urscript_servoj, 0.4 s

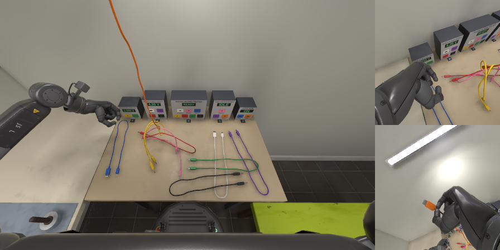R joints 146 4 -75 76 -100 83 -45, 396 153 1502, 45 77 -46, 86 -51 0, 0, tips 17 38 106, 19 52 108, 7 45 62, -10 43 56, -22 41 51. L joints 39 67 -33 104 -93 71 -148, 441 299 939, -29 -45 -85, -96 10 27, 5, tips 17 -33 107, 18 -61 108, 6 -43 74, -10 -40 66, -21 -39 60. Torso joints 299. Base. Head 0 50. Camera 86 3 1383, 61 0 -79, 0 -100 0
servoj([2.5510, 0.0679, -1.3170, 1.3348, -1.7491, 1.4466, -0.7801]) # right
rq_move(255) # right
set_thumb([0.017, 0.038, 0.106]) # right
set_index([0.019, 0.052, 0.108]) # right
set_middle([0.007, 0.045, 0.062]) # right
set_ring([-0.010, 0.043, 0.056]) # right
set_little([-0.022, 0.041, 0.051]) # right
servoj([0.6891, 1.1658, -0.5772, 1.8102, -1.6179, 1.2339, -2.5873]) # left
rq_move(243) # left
set_thumb([0.017, -0.033, 0.107]) # left
set_index([0.018, -0.061, 0.108]) # left
set_middle([0.006, -0.043, 0.074]) # left
set_ring([-0.010, -0.040, 0.066]) # left
set_little([-0.021, -0.039, 0.060]) # left
set_torso([0.299])
set_base([0.000, 0.000, 0.0000])
set_head([0.0012, 0.8731])

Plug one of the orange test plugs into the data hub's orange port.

servoj([2.4929, 0.0677, -1.3562, 1.4004, -1.7692, 1.4305, -0.7498]) # right
set_thumb([0.018, 0.049, 0.100]) # right
set_index([0.021, 0.042, 0.101]) # right
set_little([-0.022, 0.042, 0.051]) # right
servoj([0.3706, 1.3354, -0.3499, 1.9726, -1.4656, 1.1580, -2.9766]) # left
rq_move(242) # left
set_thumb([0.017, -0.032, 0.107]) # left
set_middle([0.006, -0.044, 0.074]) # left
set_ring([-0.010, -0.040, 0.067]) # left
set_base([0.000, 0.000, 0.0001])
